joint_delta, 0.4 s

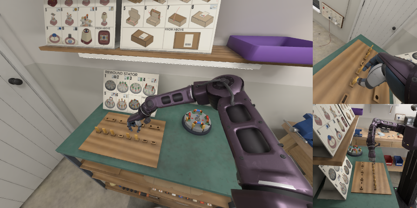R joints 103 20 -123 90 130 -28 -23, 487 59 961, -17 6 -98, 34 94 0, 13, tips 13 21 104, 13 57 105, 5 37 62, -8 33 56, -18 33 50. Torso joints 687. Base. Head -7 39. Camera 136 -13 1419, 77 -10 -63, -13 -99 0

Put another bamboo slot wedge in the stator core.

R468494491491481525501499t500500500i500500500m500500500l500500500 B500500500 E501501
